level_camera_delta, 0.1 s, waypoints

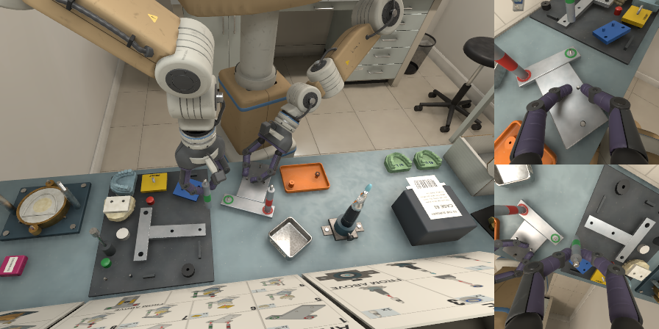R -70 510 350, 0 100 0, -89 0 -46, 10, tips 0 -14 146, 0 12 147. L 30 604 456, -53 67 -53, -70 0 71, 12, tips 0 14 146, 0 -14 147. Base. Camera 630, 3 78 63, 100 -4 0

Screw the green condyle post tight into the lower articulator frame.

R520500520501457499490t500514494i500480491 L498506502501501499504t500506502i500503499 B500499500
